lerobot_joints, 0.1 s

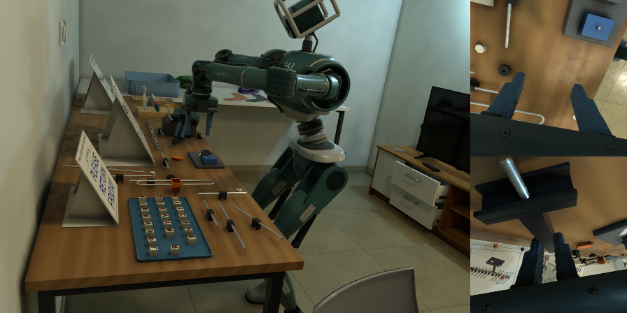R joints 95 63 -127 111 101 -17 152, 462 -195 44, 37 59 -72, -86 52 -1, 15. L joints 96 38 -95 100 94 -87 -29, 468 152 155, 0 -1 -100, -100 0 0, 59. Torso joints 353. Base. Camera 797 1496 509, -32 -90 -30, -95 30 11
{"right_j1.pos": 95.2, "right_j2.pos": 63.4, "right_j3.pos": -126.6, "right_j4.pos": 110.8, "right_j5.pos": 101.0, "right_j6.pos": -16.8, "right_j7.pos": 152.3, "right_grip.pos": 13, "left_j1.pos": 96.0, "left_j2.pos": 38.4, "left_j3.pos": -95.1, "left_j4.pos": 99.6, "left_j5.pos": 94.4, "left_j6.pos": -87.3, "left_j7.pos": -29.4, "left_grip.pos": 53, "t1.pos": 352.7, "forward.pos": 0.0, "left.pos": 0.0, "turn_left.pos": 0.0}

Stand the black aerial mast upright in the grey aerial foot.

{"right_j1.pos": 99.4, "right_j2.pos": 61.6, "right_j3.pos": -126.9, "right_j4.pos": 111.8, "right_j5.pos": 103.4, "right_j6.pos": -23.9, "right_j7.pos": 149.3, "right_grip.pos": 0, "left_j1.pos": 95.7, "left_j2.pos": 38.4, "left_j3.pos": -95.3, "left_j4.pos": 99.5, "left_j5.pos": 94.1, "left_j6.pos": -87.0, "left_j7.pos": -29.4, "left_grip.pos": 53, "t1.pos": 355.6, "forward.pos": -0.1, "left.pos": 0.1, "turn_left.pos": 0.0}
